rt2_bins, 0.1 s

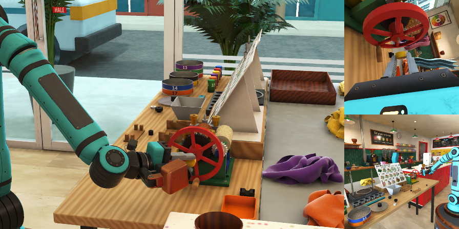R 669 -98 890, 82 56 -14, 17 -1 98, 26. Base. Camera 775 -1351 1414, -11 95 -30, 99 12 1

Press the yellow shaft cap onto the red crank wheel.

0 128 130 128 128 128 128 254 128 128 128
